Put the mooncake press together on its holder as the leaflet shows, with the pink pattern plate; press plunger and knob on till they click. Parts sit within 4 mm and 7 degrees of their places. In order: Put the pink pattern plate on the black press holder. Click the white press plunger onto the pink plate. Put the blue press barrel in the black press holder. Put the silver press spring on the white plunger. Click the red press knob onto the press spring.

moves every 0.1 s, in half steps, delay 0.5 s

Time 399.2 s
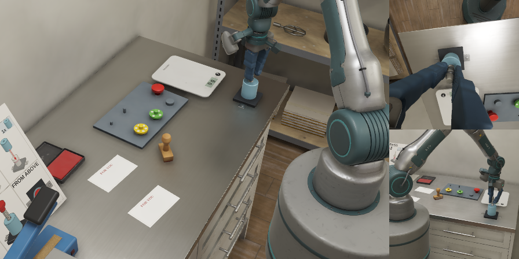C541 R557743597500600500424500435016e579611532

R497474493
R497452493
R497438495
R486438496
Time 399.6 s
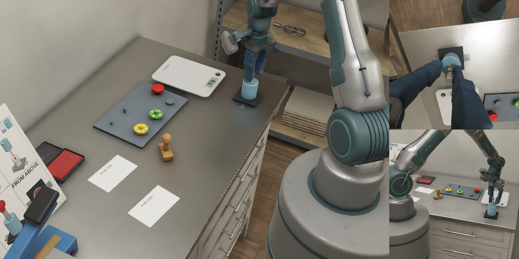C541 R557743597500600500424500435026e579611532

R470454495
R440474493
R412488493
R392502489
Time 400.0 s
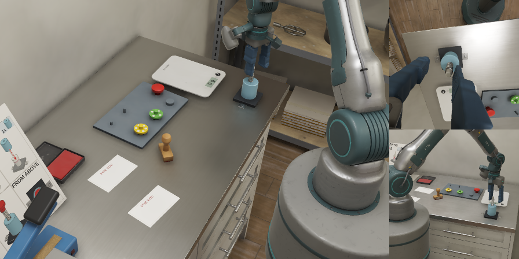C541 R557734596500600500424500435052e580607527

R386512491
R386518491
R386522489
R388524489
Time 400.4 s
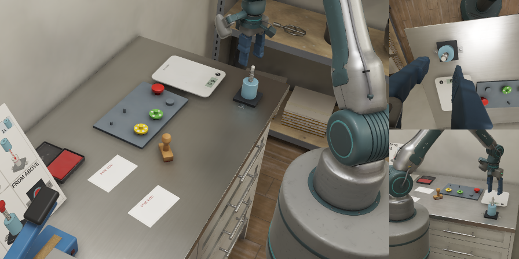C541 R546728595500600500424500435052e575606525

R388528489
R390530491
R390534491
R394536492
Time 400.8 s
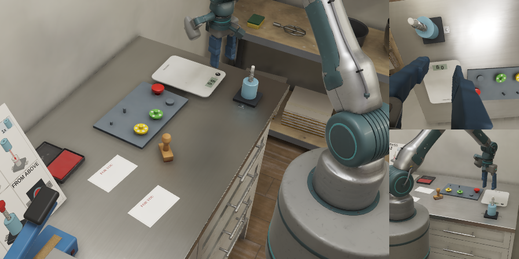C541 R522732594500600500424500435052e563613526

R398540490
R414540493
R434538494
R462530496
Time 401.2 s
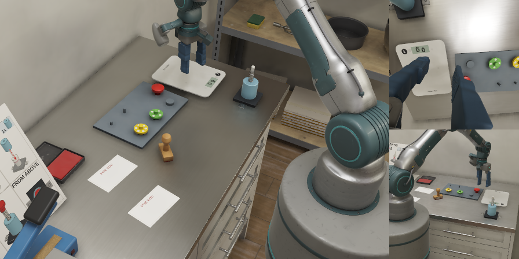C541 R499739592500600500424500435052e549625528

R484522498
R498510500
hold
R502498498
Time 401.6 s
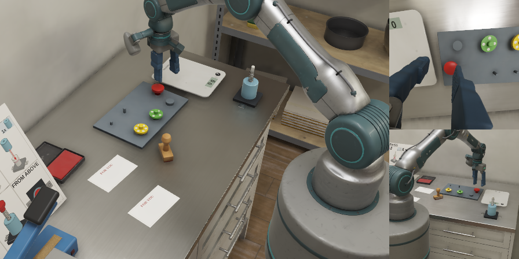C541 R481747591500600500424500435052e539639529

hold
hold
hold
hold
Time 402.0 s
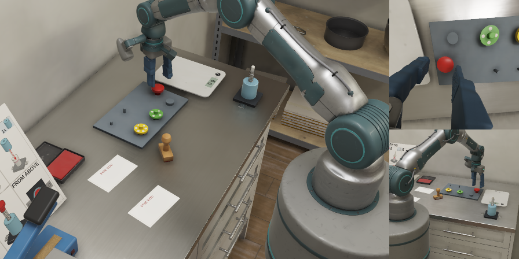C541 R478750591500600500424500435052e537642529

hold
R504496501
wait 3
R500506498
R499518496
R501532496
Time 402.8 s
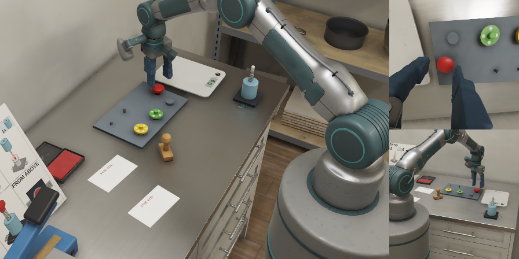C541 R479750591500600500424500435052e537642529

R502536498
R502530498
R502518498
R502508498
hold
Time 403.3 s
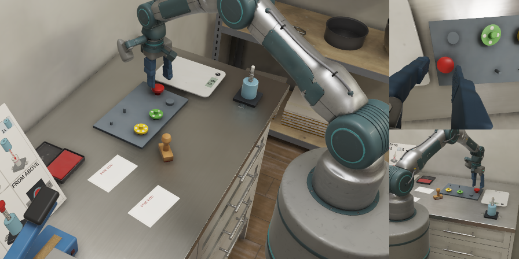C541 R478753591500600500424500435052e536644530

hold
hold
R502496498500500498477
hold
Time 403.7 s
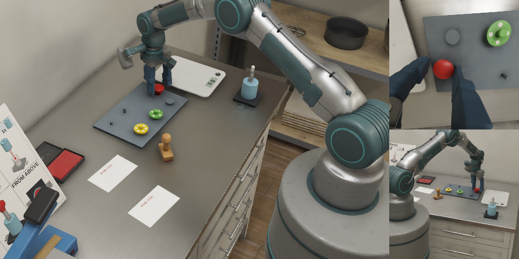C541 R478759591500600500424500435052e536647530

hold
hold
hold
hold
hold
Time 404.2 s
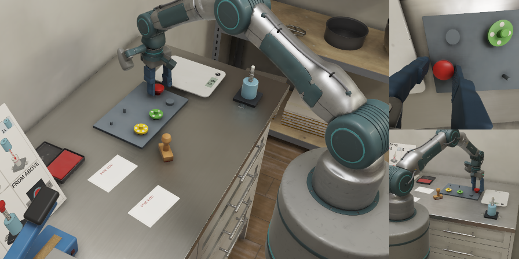C541 R478759591500600500424500435051e535647530

hold
R502484498
R504472499
R520460499
R543456498
R568446502
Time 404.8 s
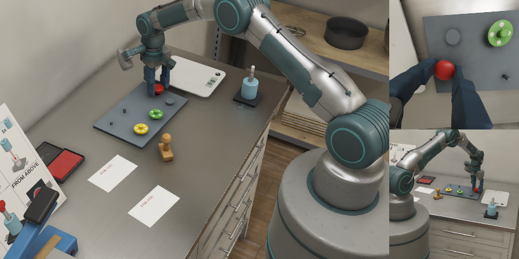C541 R478759591501600500424500435040e535647530

R590442504
R603444502
R607446502
R609450503
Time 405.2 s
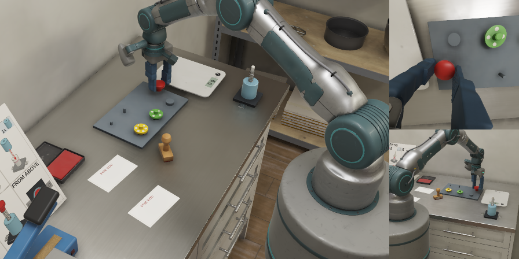C541 R482753591500600500424500435040e538640529

R609452505
R609454503
R609454503
R611456503
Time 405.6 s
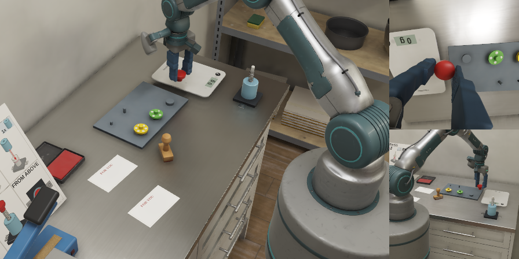C541 R501742592500600500424500435040e550624528

R611460503
R609464503
R603470504
R587478503500500500500
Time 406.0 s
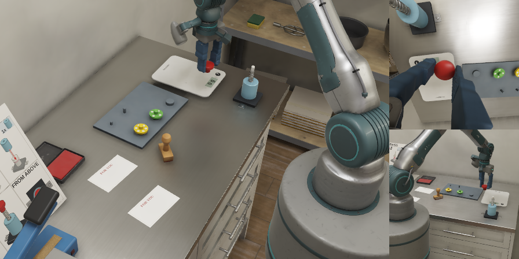C541 R524733593500600500424500435040e564612526

R566490502
R539504498
R516510498
R505508497
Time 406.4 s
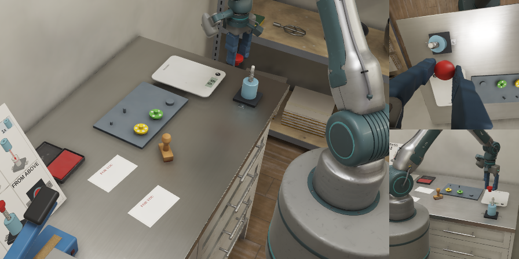C541 R546725594500600500424500435040e576605523

hold
hold
hold
hold
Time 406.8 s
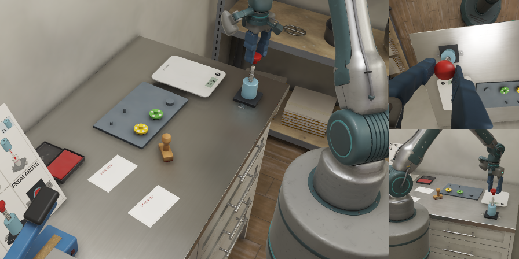C541 R555726595500600500424500435040e580603523

hold
hold
R499498496
R497498495
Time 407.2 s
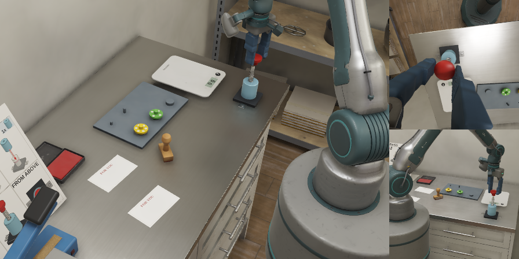C541 R556726595500600500424500435040e580603523

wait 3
R500504498
R500512498
R500518498
R500518498
R500518498
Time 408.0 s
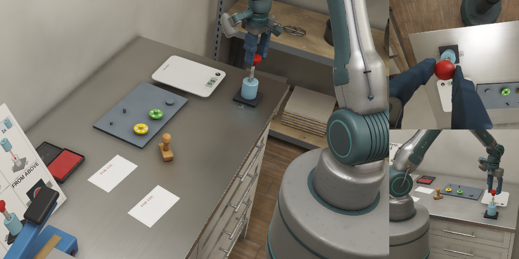C541 R555726595500600500424500435040e580603523

R499516496
R499516496
R499514496
R501514496
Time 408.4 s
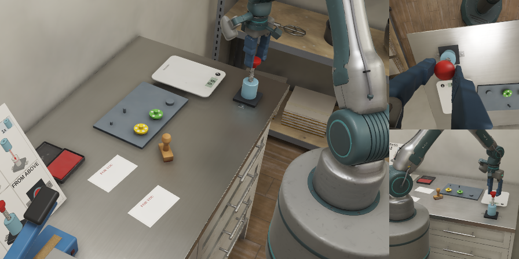C541 R555730595500600500424500435040e580605525

hold
R500506498
R500498498
R500492498
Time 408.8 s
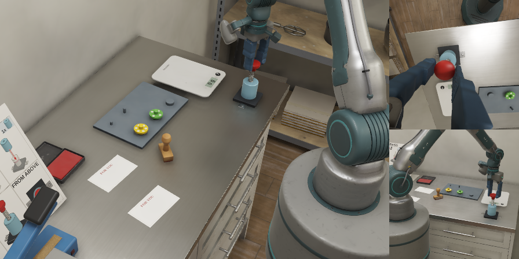C541 R555732595500600501424501435040e579606526

R501486496
hold
hold
hold
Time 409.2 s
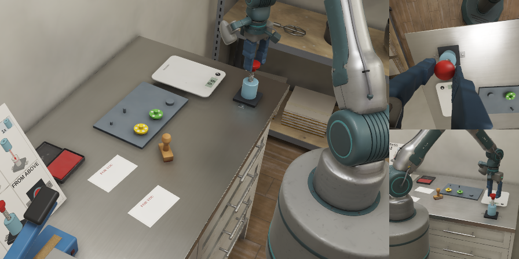C541 R555732595501600500424501435040e579606526

hold
R500500498
R500504498
hold
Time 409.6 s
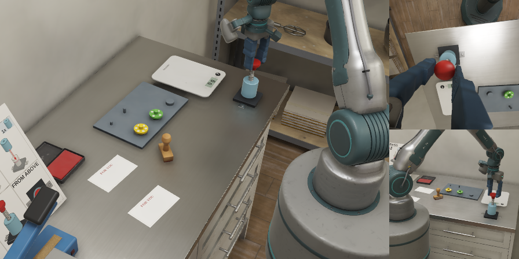C541 R555731595500600500424500435040e580605525

hold
R499498496
hold
hold
hold
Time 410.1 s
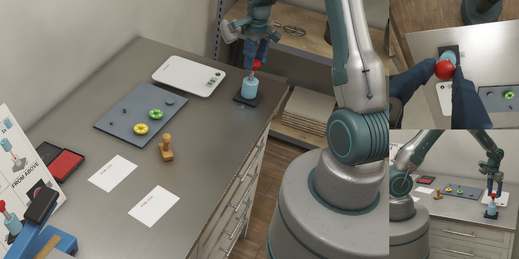C541 R555732595500600500424500435040e579606526

R500496498500500500513
hold
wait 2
R499494496
R495488493
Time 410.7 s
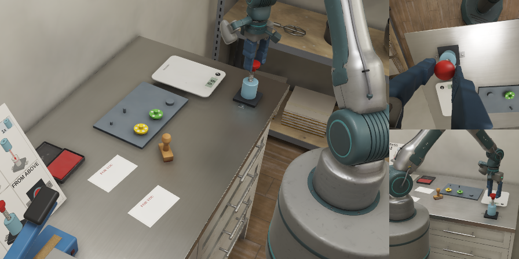C541 R555732595500600500424500435040e579606526

R495472491
R497452493
R501430496
R500418498
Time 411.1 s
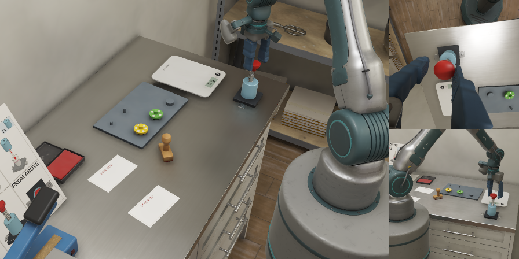C541 R555732595500600500424500435053e579606526

R500416498
R498428498
R499446496
R500464498
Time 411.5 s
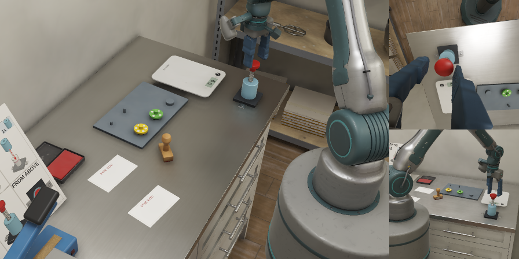C541 R554725594500600500424500435053e580602521

R500478498
hold
hold
hold
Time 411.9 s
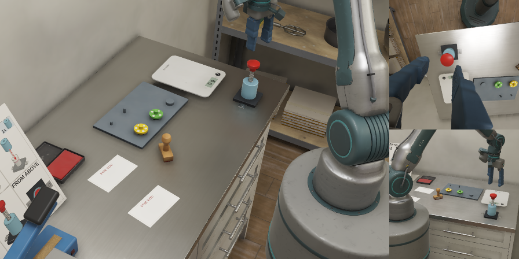C541 R555710594500600500424500435053e582597516

hold
hold
hold
hold
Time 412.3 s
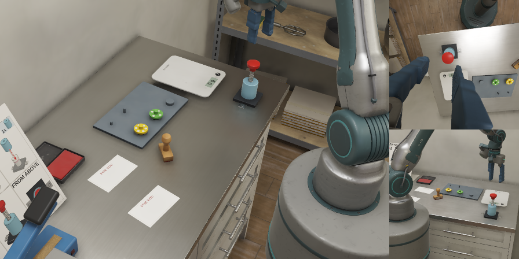C541 R555707594500600500424500435053e583597515

hold
hold
hold
hold
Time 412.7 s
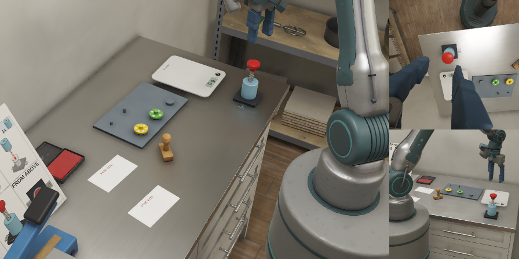C541 R555707594500600500424500435053e583597515

hold
hold
hold
hold
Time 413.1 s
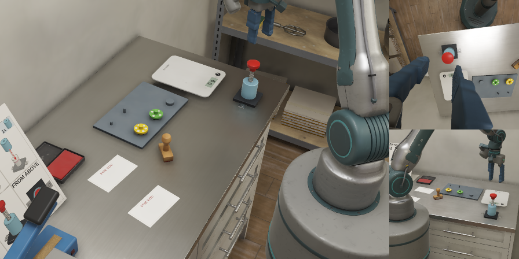C541 R555707594500600500424500435053e583597515

done
